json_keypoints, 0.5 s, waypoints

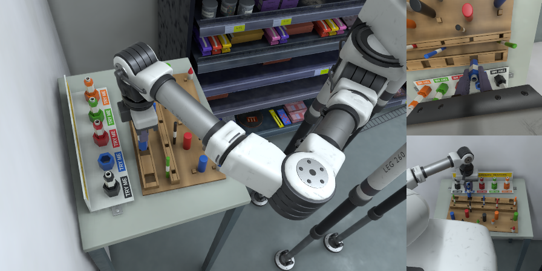R 731 -65 110, 0 1 -100, -10 99 1, 19. Base. Camera 787 392 776, -25 -52 -82, -95 28 11
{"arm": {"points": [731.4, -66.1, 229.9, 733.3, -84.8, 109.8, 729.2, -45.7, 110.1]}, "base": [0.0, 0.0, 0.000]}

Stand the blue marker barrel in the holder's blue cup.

{"arm": {"points": [805.1, -57.9, 278.4, 805.5, -72.0, 158.4, 803.6, -42.8, 158.5]}}
